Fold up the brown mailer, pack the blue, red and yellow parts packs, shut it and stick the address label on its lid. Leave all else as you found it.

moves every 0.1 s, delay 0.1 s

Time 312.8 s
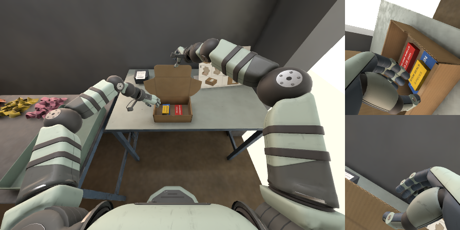C552 R509573403458585533501464593036t513515604i518563606m504563605r490564602e567539304 L474631373500594534400500501026t512480604i518441605m503441605r489441602e417573303 E500552

R501501500 L501501499
hold
R500500499
hold
hold
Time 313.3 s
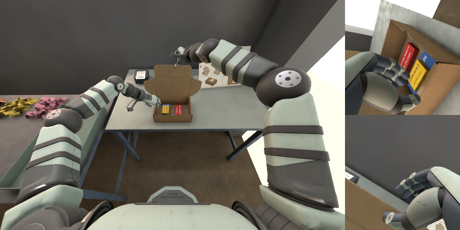C552 R509574403458585533501464593036t513515604i518563606m504563605r490564602e566539303 L474631373500594534400500501026t512480604i518441605m503441605r489441602e417573303 E500552

R500507500499500500500 L500509501
R499514501 L500519503
R497518501 L501525504
R495518500 L501524505501499500500
R494518498 L501524504
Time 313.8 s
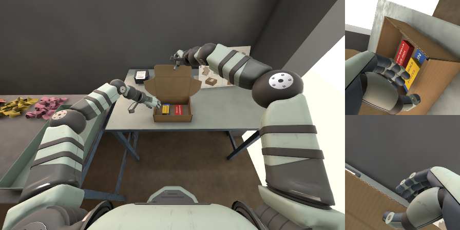C552 R508579404458585532501465594036t513515604i518563606m504563605r490564602e565542305 L474638375501594534400500501026t512480604i518441605m503441605r489441602e419576304 E500552

R495516498 L500521503
R497510498 L500513501
L501504499
hold
R501499498
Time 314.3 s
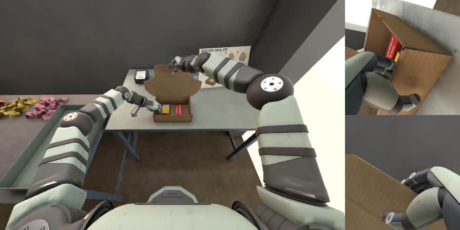C552 R506586404458585532501465594036t513515604i518563606m504563605r490564602e564545306 L475647376500594534400500500026t512480604i518441605m503441605r489441602e422580304 E500552

hold
hold
R501499498 L500498499
R501498497e500505502 Le505503502
L501498498
hold
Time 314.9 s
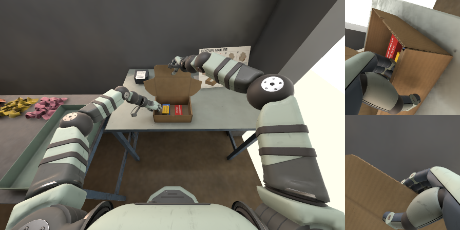C552 R506586404458585532501465594036t513515604i518563606m504563605r490564602e565545306 L474647377500594534400500500026t512480604i518441605m503441605r489441602e422580304 E500552

hold
hold
Rt500503501i500496500m500497501r500497500 Lt500497500i500502500m500503500r500503500
Rt500505501i500494500m500496501r500495500 Lt500495500i500504500m500505500r500505500
Rt500505500i500494500m500496500 Lr500505500
Rt500506500i500494500m500494500r500495500 Lt500496500i500504500m500505500r500505500
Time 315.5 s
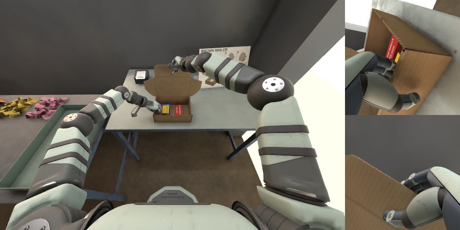C552 R506586404458585532501465594029t513518605i518559606m504561606r490560602e565546306 L475647376500594534400500500020t512477604i518443605m503445605r489444602e422581304 E500552

Rt500506500i500494500m499494500r500495500 Lt500496500i500504500m500505500r500505500
Rt500505500i500494500r500495500 Lt500496500i500504500m500505500r500505500
Rt500505500i500494500m500494500r500495500 Lt500496500i500504500m500505500r500505500
Rt500506500i500494500m500494500r500495500 Lt500496500i500504500m500501500r500505500
Rt500506500i500493500m500494500r500495500 Lt500496500i500504500r501500500
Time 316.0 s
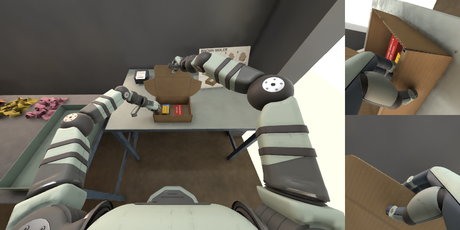C552 R506586404458585532501465594013t513526605i518550606m503553606r490553602e565546306 L475647376500594534400500500009t513472604i518449605m503451606r489451602e422581304 E500552

Rt500506500i500493500m500494500r500495500 Lt500501500i500504500m500499499r500499499
Rt500506499i500494499m500494499r500495500 Lt501495498i500502499m500503499r500502499
Rt500503499i499497499m500494499r500495500 Lt502483493i499508496m500506497r500503499
Rt500509497i499494498m500498499r500493500 Lt503472487i499515493m500509496r501504499
Rt502520492i498488495m500497498r500493500 Lt504470485i499517493m501510496r501505498
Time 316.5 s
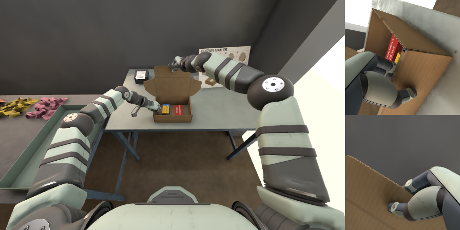C552 R506586404458585532501465594001t513530605i518545606m503543605r490545602e565546306 L475647376500594534400500500005t513469604i518452605m503451605r489451602e422581304 E500552

Rt504530485i498481491m501494496 Li499516493
Rt504531483i499480490r501494497
Ri499480490m501494496r501494497
hold
R501499499500500501500
hold
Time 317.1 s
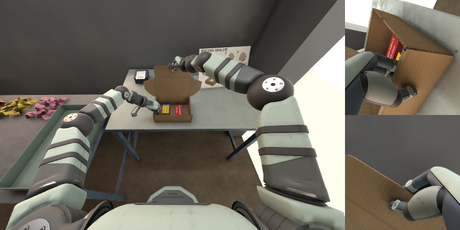C552 R506586404458585532501465594000t513533604i518543606m504543604r489541603e565546306 L475647376500594535400500500004t514469604i522453605m505452605r490452602e422581304 E500552

R501499498500500500500
hold
Li494516492
R501499498505500500500
R501499496513500500500
R501500494518500501500
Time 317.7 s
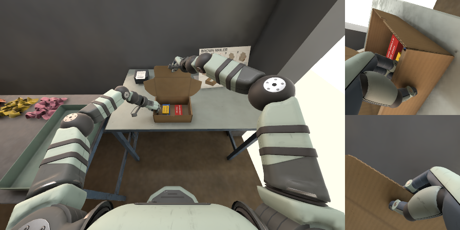C552 R506586404458584535500461592000t513533604i518543606m504543604r489541603e566546306 L475647376500594534400500500004t514469604i521453605m505452605r490452602e422581304 E500552

R501500493519500501500
R501500493520500500500
R500500493520501500500
R500501491520501501500m500495498r501495497
R501501490521500501500
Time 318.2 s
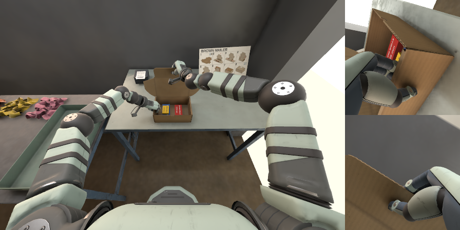C552 R506586401458568561500433574000t514532604i518543605m504542603r490540602e574549305 L475647376500594534400500500004t514469604i521453605m505452605r490452602e422581304 E500552

R501503488521500501500
R501505486521500501500
R501508485520501501500e486520508 Li495517491
R501513485520501500500e481526510
R502517486519501500500
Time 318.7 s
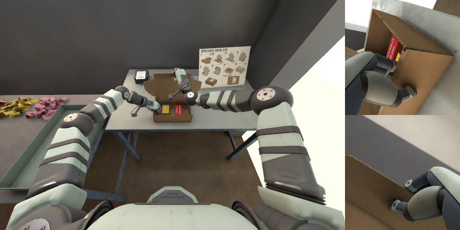C552 R506589395458543580500412547000t514532604i518543606m504542604r489540602e573555307 L475647376500594534400500500004t514469604i520453605m504452605r490452602e422581304 E500552

R502521488517500500500
R502524492514500500500t501529485r502493496
R501527495512500500500t501527485m499493496r502491495
R501528498509500500500
R501527501507500500500t502528485i498482491
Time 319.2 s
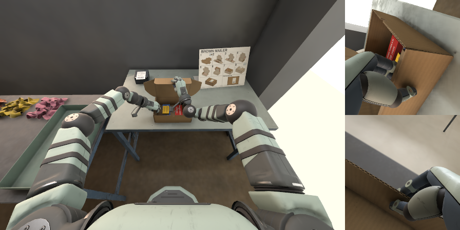C552 R506598391458519589500402521000t512533604i518542605m503544604r489544603e561571311 L475647377500594534400500500004t513469604i520452605m504452605r490452602e423581305 E500552

R502526505506500500500t504530484i498484492
R502529508504500500500t506531484i498482491r502491496
R502528507501500500500
Ri498480490r503489496 Lm500510494r501505498
hold
